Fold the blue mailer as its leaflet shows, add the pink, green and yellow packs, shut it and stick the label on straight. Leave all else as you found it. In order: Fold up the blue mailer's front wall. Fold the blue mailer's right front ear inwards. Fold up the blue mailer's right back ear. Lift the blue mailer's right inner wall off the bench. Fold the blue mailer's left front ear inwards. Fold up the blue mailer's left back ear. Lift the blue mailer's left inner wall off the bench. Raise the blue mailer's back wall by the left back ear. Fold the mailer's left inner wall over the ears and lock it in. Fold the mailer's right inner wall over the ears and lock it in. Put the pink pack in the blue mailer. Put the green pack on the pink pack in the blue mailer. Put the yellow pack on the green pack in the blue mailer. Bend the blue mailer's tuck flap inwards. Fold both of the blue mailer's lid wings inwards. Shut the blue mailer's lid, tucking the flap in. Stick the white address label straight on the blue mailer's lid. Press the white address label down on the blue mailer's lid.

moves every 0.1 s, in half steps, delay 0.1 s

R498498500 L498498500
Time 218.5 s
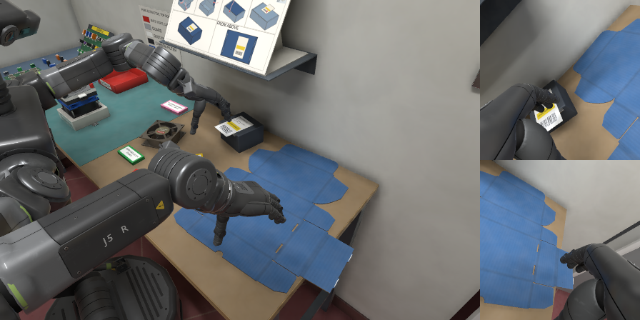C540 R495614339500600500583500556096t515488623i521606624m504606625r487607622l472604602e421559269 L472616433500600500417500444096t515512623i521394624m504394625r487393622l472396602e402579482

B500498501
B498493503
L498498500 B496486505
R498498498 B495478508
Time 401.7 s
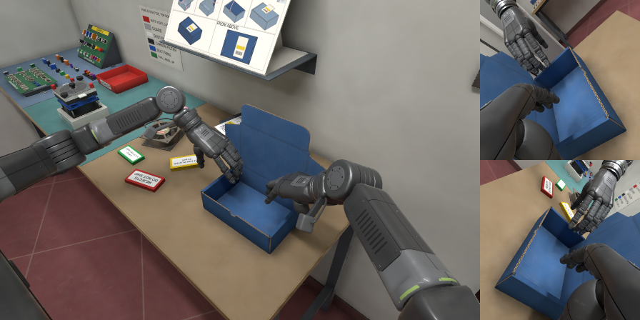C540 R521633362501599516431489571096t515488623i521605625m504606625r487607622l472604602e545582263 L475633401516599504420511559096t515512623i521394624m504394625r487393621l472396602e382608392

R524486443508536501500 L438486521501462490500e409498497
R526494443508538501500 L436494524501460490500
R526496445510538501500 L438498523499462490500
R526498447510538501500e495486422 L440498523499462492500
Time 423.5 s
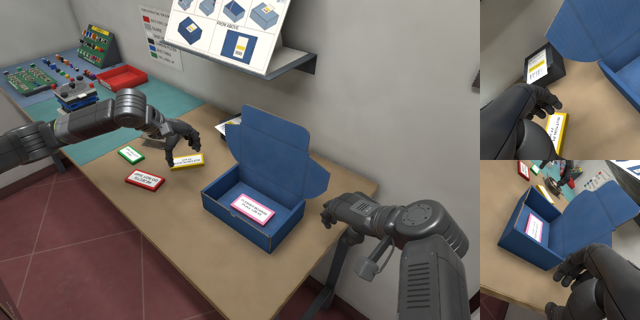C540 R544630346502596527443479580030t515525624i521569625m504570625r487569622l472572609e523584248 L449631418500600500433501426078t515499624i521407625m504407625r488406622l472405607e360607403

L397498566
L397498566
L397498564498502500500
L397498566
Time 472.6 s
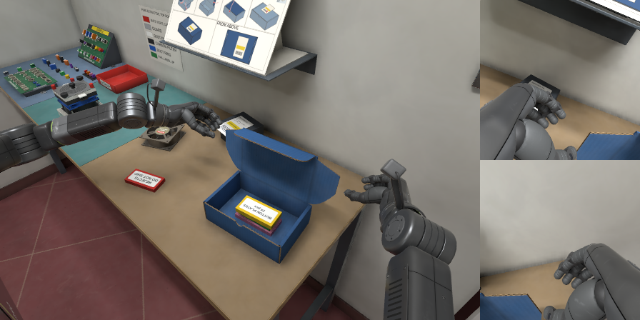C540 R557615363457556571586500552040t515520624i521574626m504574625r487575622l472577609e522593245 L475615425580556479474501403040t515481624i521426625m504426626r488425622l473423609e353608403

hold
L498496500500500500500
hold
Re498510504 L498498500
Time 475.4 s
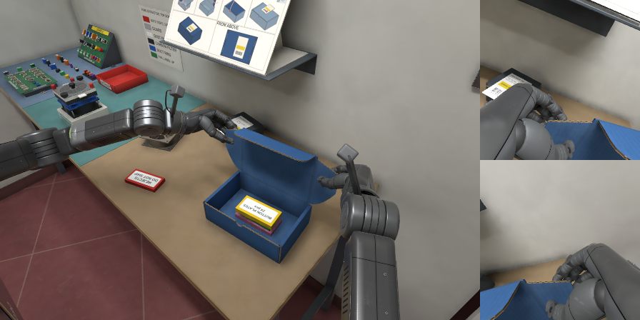C540 R543614372458556571586500551022t515529624i521565626m504566625r487566622l472568609e519606252 L487615415580556478473500404023t515472624i521434625m504434625r488434622l472432609e366611402

Rt500504500i500494500m500495500r500494500l500495500 Lt500497500i500504500m500504500r500505500l500505500
Rt500505500i500495500m500495500r500494500l500495500 Lt500497500i500505500m500504500r500505500l500505500
Rt500504500i500494500m500495500r500494500l500495500 Lt500497500i500505500m500504500r500505500l500505500
Rt500505500i500494500m500495500r500494499l500495500 Lt500497500i500505500m500504500r500505500l500505500
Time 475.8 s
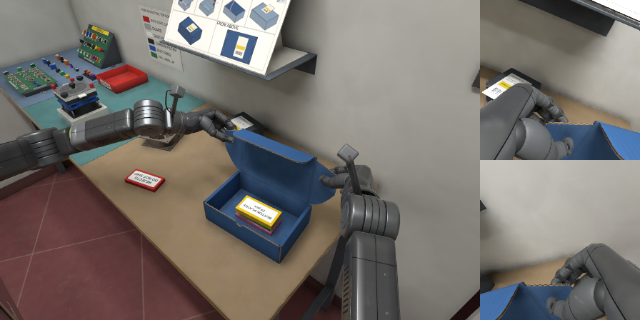C540 R543614372458556571586500551012t515533624i521558626m504560626r487559622l472562609e519606252 L487615415580556478473500404015t515468624i521439625m504438625r488440622l472438609e366611402

Rt500505500i500494500m500495500r500498499l500495500 Lt499496500i500505500m500504500r500505500l500505500
Rt499500500i500495500m500494500l500495500 Lt499496500i500505500m500505500r500506500l500505500
Rt500502499i500498499m500497499r500499499l500495500 Lt500498500i500505500m500505500r500500499l500504500
Rt500507498i500496498m500499499l500494500 Lt500501500i500505500m500505500r500499499
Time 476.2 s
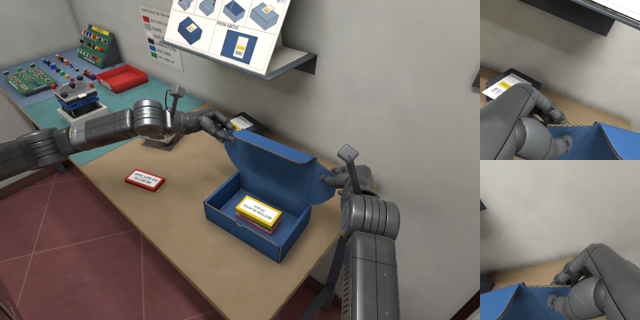C540 R543614372458556571586500551003t515536625i521552626m504554626r487557622l472556609e519606252 L487615415580556478473500404006t515465624i521445625m504443625r487445622l472444609e366611401

Rt501514495i500495497m500499498 Lt500498500i500503500m500502500r500501499l500502500
Rt502518494i500494497m500499499r501499500 Lt500493498i500502498m500500499r500501500l500503500
Ri499495497 Lt501487496i500504497m500501498
Lt501484495i500505497m500502498r500503499
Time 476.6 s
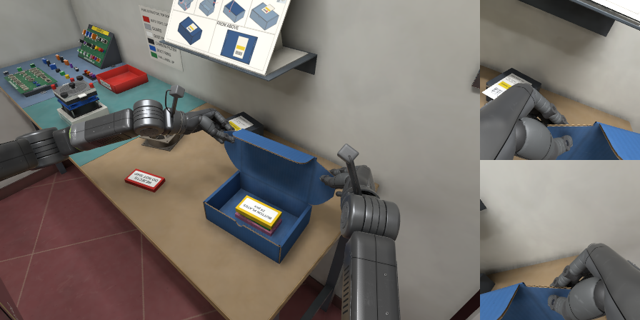C540 R543614372458556571586500551000t515536624i521550625m504552624r487555621l472550609e519606252 L487615415580556478473500404002t515465625i521449625m504447625r487444622l472448609e366611402

Rt502516495r500499500 Lt501486496
Lt501488496m500503499r501504498
Li499506498
hold
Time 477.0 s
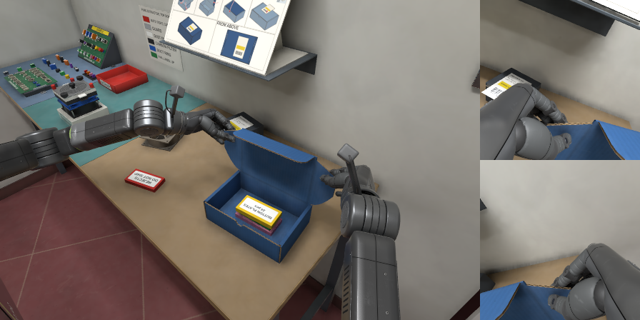C540 R543614372457556571586500551000t515536625i520550625m504552624r488554621l472550609e519606252 L487615415580556477473500404000t515462624i521449625m504446624r487444622l472449609e366611401

Lr500503499
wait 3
L496498502
hold
hold
R491498495500518500500 L493498493500484500500
R485498490500532500500 L490496485500468500500
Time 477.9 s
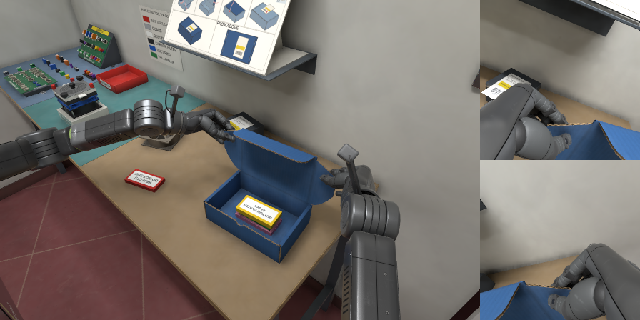C540 R543614372457556571586500551000t515536625i520550625m504552624r488554621l472550609e519606252 L487615415580556477473500404000t515463624i521449625m504447625r487444622l472449609e366611402

R478498486500542500500 L488496479500458500500
R478498486500542498500 L490496479500456500500
R477498491500542498500 L493496477500458500500i500505498r501505498e550518478
R473498491500542500500t502516495i500496498r500498499 L495496472500458498500e556514477
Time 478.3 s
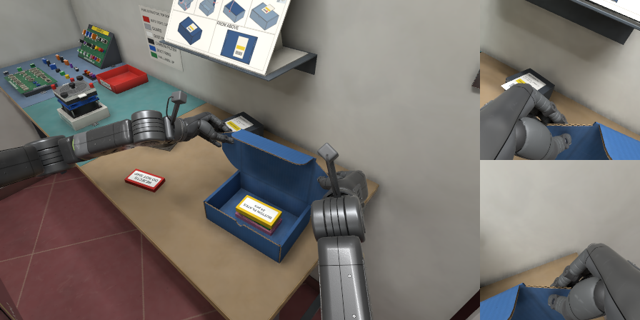C540 R541614370475556579595500530000t515536625i520550625m504553624r488555622l472550609e518609249 L486615413583556497496500400000t515463624i521450625m504446625r487443622l472449609e371616398

R464498488502544500500 L494498462500458498500e561514473
R456500485502542500500 L494498452500460498500e565516468
R448502490505534495500 L500500446504468496500e561516467
R443504497511522493500 L508502445509478491500
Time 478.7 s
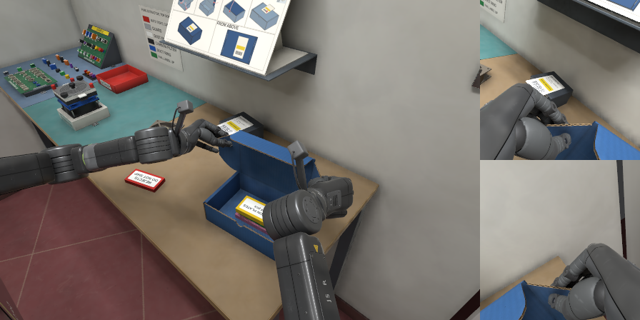C540 R537614368499556583600500502000t515538624i520550625m504553624r488554621l472550609e515615253 L484615408581556520524500403000t514462624i521449625m504446625r487444622l472449609e382619394

R442508503517516488500t501513495i500493497m500498499 L514508446515484486500t502489496i499508497m500504498l501501500
R444512505519514488500 L514510450518486484500
R448518500522512485500t499511495i500491496 L507516453520488482500i499509497r500499501
R449522494522510485500 L499522456520490482500t500490497m500501500
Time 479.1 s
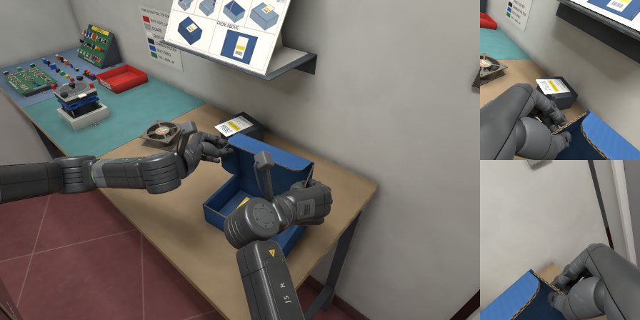C540 R529615366515547587599494486000t517539624i521554627m504552624r488553621l472550609e510622256 L485615400580547537538506408000t516461623i521445626m504448624r488448620l473450609e389623388

R452528487520504486500e471538479 L493528457516496484500
R456532487515498488500 L491532461515502488500
R460536487511492491500t496510497i499487495 L490536465511506493500e479540472
R464540486509492493500 L488540469509506495500t498492497i499515495m501504498r500501500e472550465
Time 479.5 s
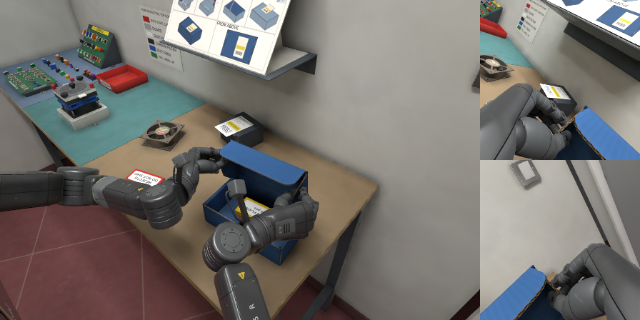C540 R524618362526532591596487477001t518539623i522557627m504553624r488553621l472550609e505630252 L483618393582532548546513412001t517459623i521441627m503445626r488447621l473450609e390628383

R470544487509492493500 L489544471509506495500e467554462
R475546489507492491500 L487546475511508493500e464550464
R481546490507492491500 L486546484509506493500e460546464
R484542488507494493500 L485542490507504495500e464540466
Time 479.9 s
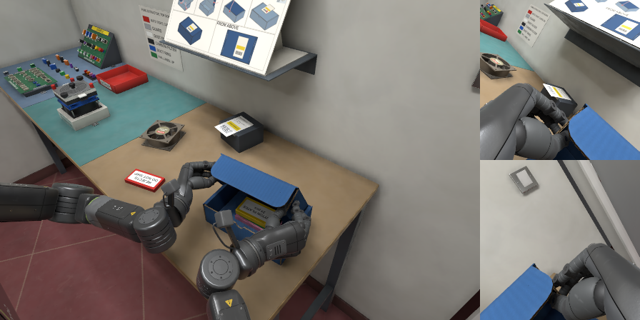C540 R520624357527524593596483477002t515538624i522557627m504552624r488553621l472550609e501633245 L479625388584523549546517413002t516459623i521441627m504445626r488448621l473450609e384637377

R489530493 L491530493e475526477
L500516496502504500500
Rt502512496i498488495
hold
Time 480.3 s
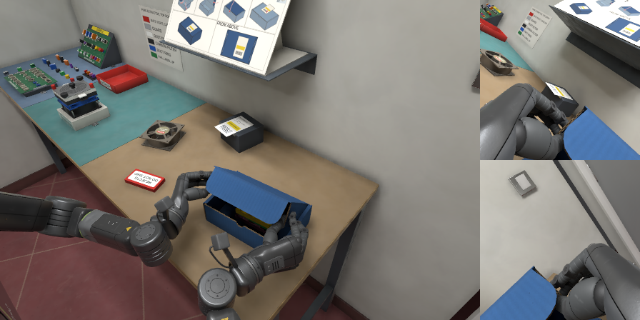C540 R519629354527518595595481477001t514538624i522555627m504551624r488553621l472550609e499635240 L477629387585519550547519414001t515460624i521443627m504446625r488448621l473450609e379643372

hold
Rt501506498i499494498 L504506498498498500500t500493498r500501500
Rt499500500i501500500 L504506496496492500500
Rt500499500i501501500m500501500r500501500l500501500 L505504495496492500500m500502499
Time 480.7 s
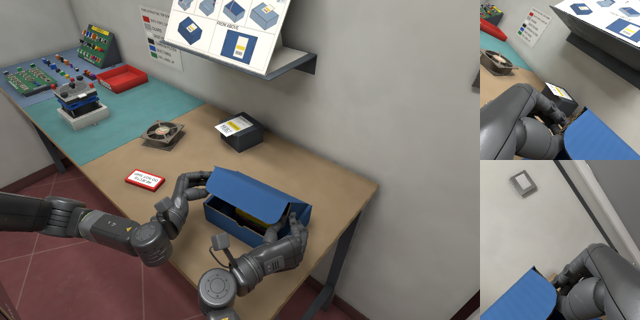C540 R519629354527519595595481477001t514537624i522555627m504551624r488553621l472550609e499635240 L477629387585518550547519414001t515460624i521443627m504446625r488448621l473450609e379643372

Rt500499500i500502501m500502500r500502500l500502500 Lt500494498
R495502507498498500500t500499499i500502500m500504500r500503500l500503500
Rt499498499i500504500m500504500r500504500l500504500
Rt500492500i500512499m500510501r500509500l500513500
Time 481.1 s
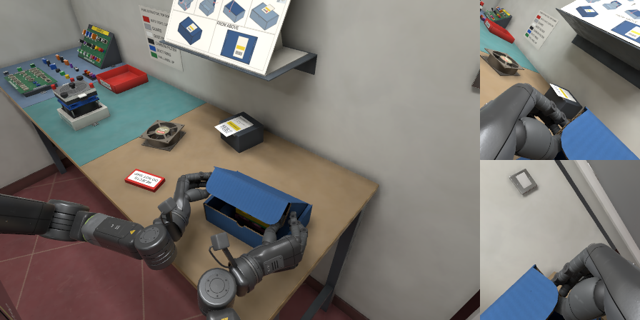C540 R518630355526519595596481478005t514535624i522559628m504553623r488555621l473552609e499635240 L477630387582518554552517416001t515461624i521444627m504446625r488449621l473450609e381643369

R496502500t500497500i499506498m500504501r500504501l500507500
R493502477t501494500i499508496m500508501r500507501l500509500
R496502446t501497500i499500498m500505501l500506500 Li499513495m500501500
R515494426496498500500t501492501i499504500m500510501r500509500l500509500 L502504498
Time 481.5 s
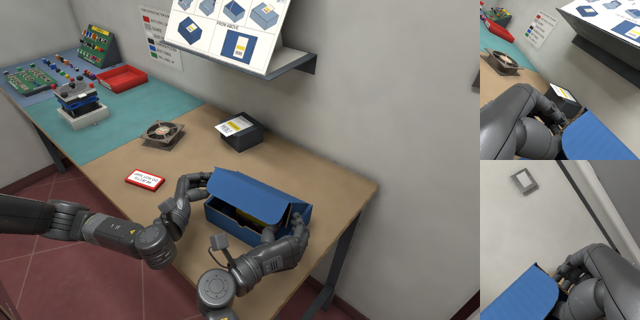C540 R518630354525519595596481478018t514530624i522567626m504561625r488562622l473561609e499635239 L477630387582518554551517416001t515461624i521444627m504447625r488449621l473450609e381643369

R537482423490494499500t500495500i500500501m500506500r500506500l500507500e518440411
R544468447480488500500t500491500i500506500m500509500r500509500l500510500e530424428
R537462474468484502500t500488500i500510500m500511500r500512500l500512500 L502504500
R524458497464480502500t500483500i500515500m500516500r500514500l500516500
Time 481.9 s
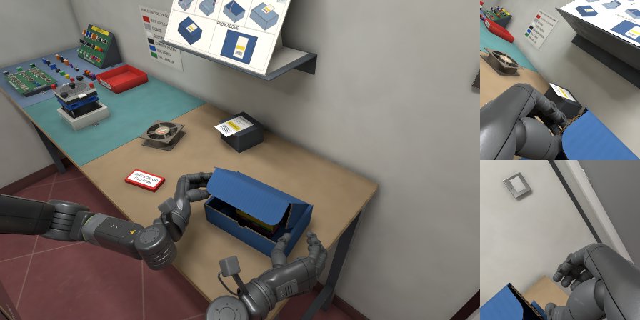C540 R523628340522526594596480483032t515523624i521570625m504570625r488570622l473571609e502624224 L477630387582518554551517416001t515462624i521445626m504447625r488449621l473450609e381644369

R517460506462480500500t500482500i500517500m500517500r500516500l500517498
R515462508462480500500i500513500m500513500r500513500l500513498
R515462510460480501500t500494500i500508500
R513462511462478502500
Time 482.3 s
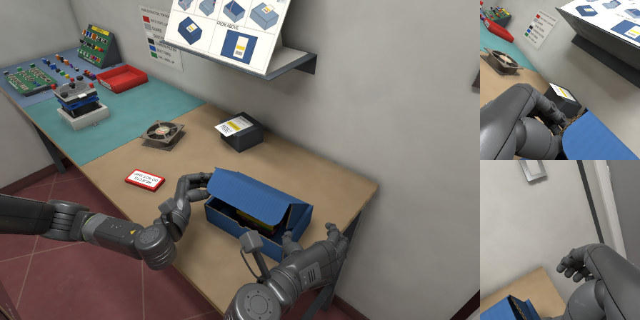C540 R527621340510548587598478501070t515504625i521589625m504589625r488589622l473591608e510610221 L477630387582518554551517416001t515462624i521445626m504447625r488449621l473450609e381644369

R512464513462478502500
R510466513462478502500
R506468515462480500500
R502470516462478500500
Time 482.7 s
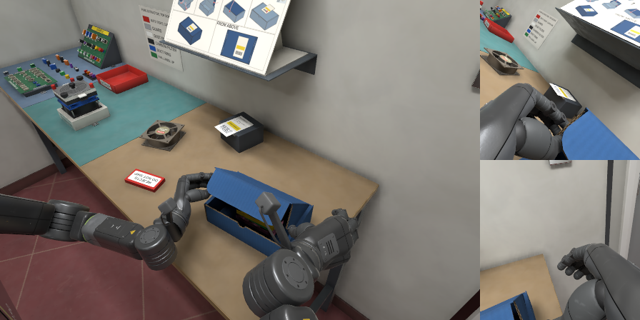C540 R530615342498569573596482520075t515502625i521591625m504592625r488592622l473594607e515600224 L477630387582518554551517416001t516462624i521445626m504447625r488449621l473450609e381644369

R496472519462476500500t500497500i500503500m500503500r500503500l500502499
R490476521464476500500t500496500i500504500m500504500r500504500l500503499
R483480526464476498500i500504500r500504500
R475486529465474496500
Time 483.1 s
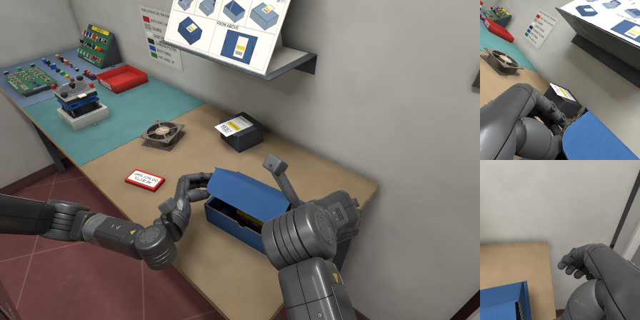C540 R529611344489584553592489538079t514500625i521594625m504594625r488594622l473594607e519596234 L477630387582518554551517416001t516462624i521445626m504447625r488449621l473450609e381644369

R468490534465474496500
R460498537465472496500
R452500540467472496500e509480577
R448502540469472496500
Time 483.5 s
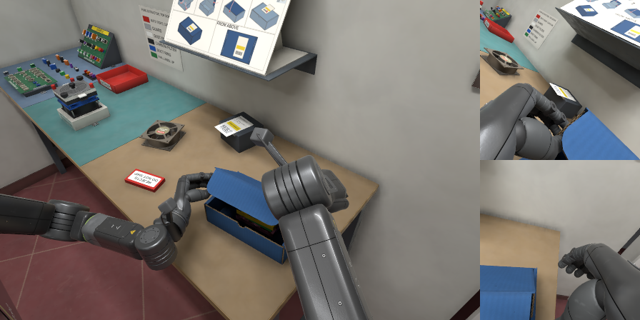C540 R524610349484594529584498554083t514498625i521596625m504596625r488596622l473597606e522594249 L477630387582518554551517416001t516462624i521445626m504447625r488449621l473450609e381644369

R448502540469472496500
R446504540467472496500 Lt499493498m500502499
R446504540467472496500
R446504540469472494500
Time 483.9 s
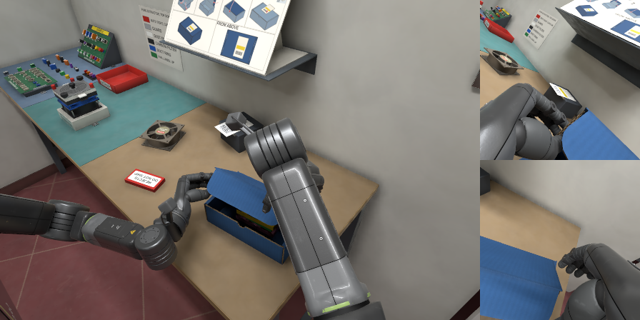C540 R514611356483598505572509569083t514498625i521596625m504596625r488596622l473597606e522590265 L477630387582518554551517416001t516462624i521445626m504447625r488449621l473450609e381643369

R450504538471472495500
R465502524481482496500
Li499513495
hold
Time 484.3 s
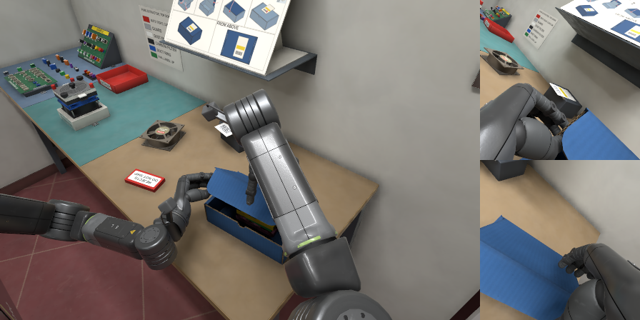C540 R505612362487598484560521578083t514498625i521596625m504596625r488596622l473597606e519586280 L477630387582518554551517416001t515462624i521446626m504448624r488449621l473450609e381643369

hold
Li499511496
R498498500500500500500
R498500502
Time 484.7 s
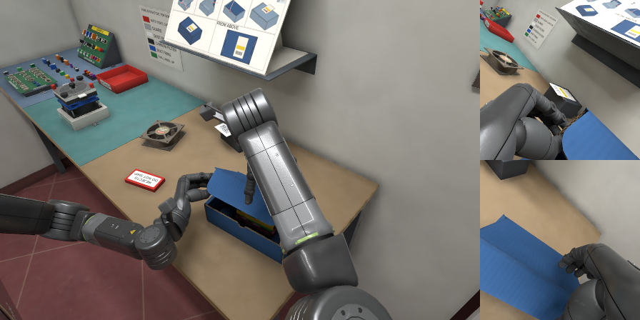C540 R505612362488598484560521578083t514498625i521596625m504596625r488596622l473597606e519586280 L477630387582518554551517416000t515462624i521446626m504448624r488449621l473450609e381643369

Li500512495
R498500500
hold
Li498510496m500500499
hold
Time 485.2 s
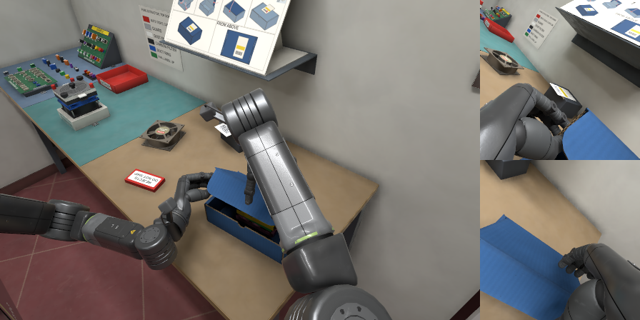C540 R505612362488598483560521578083t514498625i521596625m504596625r488596622l473597606e519587280 L477630387582518554551517416000t516463624i522446626m504448624r488449621l473450609e381643369

R498504498t501502500i500499500m500499500r500498500l500499501 Lt500481493i498519492m500503499r500502499
R500514500502498500500t501513501i500493501m500496500 Lt502468484i498526487m501508497r500504498l500501500
R502524500502498498500t500504500i500496500r500496500l500497501 Lt504461477i499530483m501510495r500504498
R502526500504496498500t500512501i500493501m500496500 Lt504461477m501510494
R502526498t500497499i500501499r500499500l499498501 Li498530482m500511494r500502499l500501499
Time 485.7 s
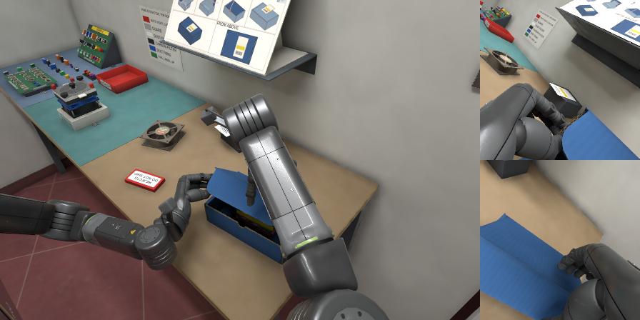C540 R505614362488598484559520578074t515504625i521592626m504593625r488595622l473594607e519588279 L477630387582518554551517416000t516461624i519447626m505449624r488452620l473451609e381643369

R502526498504498498500t500500499i500500499r500497500l499500500
R502522498502498498500t501513499i500493500m500495500 Lt500479491i499516493m500506497r500501500
Rt500498500i500499500m500499500r500499500 Lt500499500i499500500m501500500r500499500l500499501
R498502500t500496500r500499500 Lt500501500i499499500m501498500r500498500l500498501
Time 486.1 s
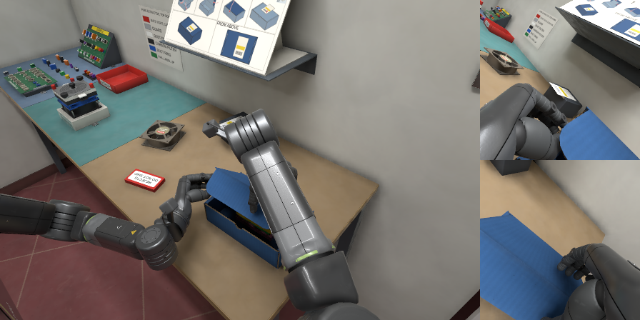C540 R506620362489598486558518579070t515506625i521590625m504591625r488592622l473591609e519591277 L477630387582518554551517416000t517461624i521447626m504450624r488453619l473452608e382644369

Rt499491500 Lt498501500i497498500m501497501r500497500l500497501
Rt500496500 Lt499501499i499498499m501497500r500497500l500497500
Rt500499500 Lt499502499i500498499m501496500r500497500l500497500
Lt499509499i500489499m500490500r500490501l500489500
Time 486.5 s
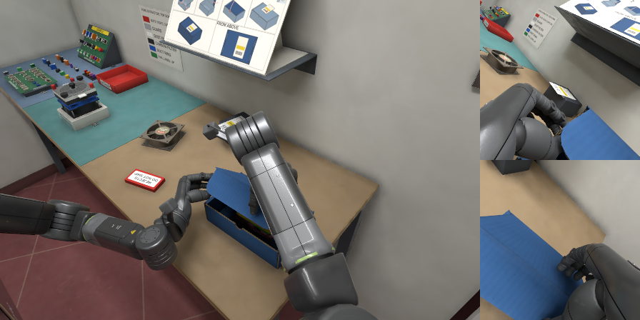C540 R506621362490598486558518580071t515504625i521589625m504590625r488590622l472591608e519591277 L477630387583519553551517415003t517463624i521444626m506447624r488451619l473449609e381643369

Lt498513500i500487500m499487501r500484502l499485500
Lt498510501m499489501
Lt499505501i500496500m499493501r500490501l500491500
Lr500495501l501494500
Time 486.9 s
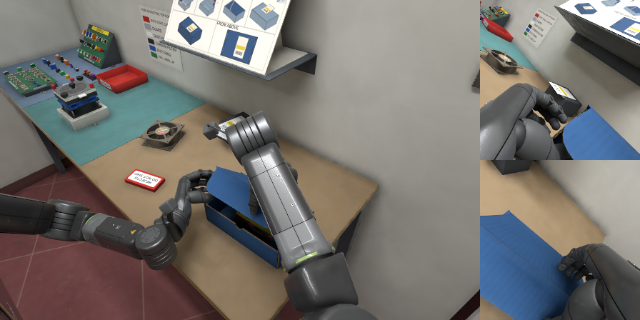C540 R506621362490598486558518580071t515504625i521590625m504590625r488590622l472591608e519591277 L477630387583519553550517415026t516474624i521432625m505435625r488436621l472436609e381643369

Lm499499500
Ri500499500 L487498495i500499500m499499500r500498500l500496500
L468500486l500498500
L448500484t500496500i500501500m500501500r500501500l500501500
